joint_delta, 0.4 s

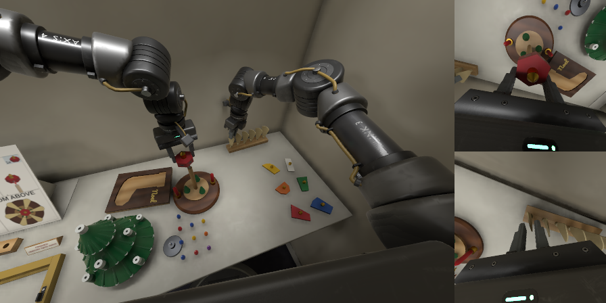R joints 99 7 -118 56 -61 20 102, 688 -124 108, 13 12 -98, 68 -73 -1, 18. L joints 120 11 -112 107 -66 23 -159, 482 85 221, 0 0 -100, -27 96 0, 51. Torso joints 732. Base. Camera 128 -11 607, 67 -10 -74, -15 -99 0

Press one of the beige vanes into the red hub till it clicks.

R455477487447525494480500 L480486498498507480512490 B500500500
